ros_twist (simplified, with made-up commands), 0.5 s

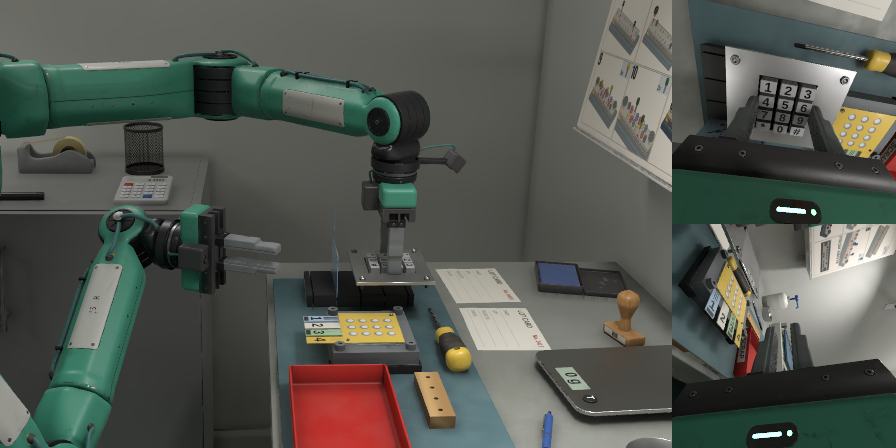R 514 45 135, 93 -37 -1, 0 -1 100, 16. L 693 148 97, 0 2 -100, 0 -100 -2, 58. Base. Camera 485 -1105 559, 10 95 -31, 100 -9 3

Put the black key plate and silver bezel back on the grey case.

right_twist: {linear: {x: 0.000, y: -0.001, z: 0.000}, angular: {x: 0.00, y: 0.00, z: 0.00}}
right_gripper: {position: 0.016}
left_twist: {linear: {x: -0.020, y: -0.173, z: -0.001}, angular: {x: 0.00, y: 0.00, z: 0.00}}
left_gripper: {position: 0.049}
cmd_vel: {linear: {x: 0.000, y: 0.000}, angular: {z: 0.000}}
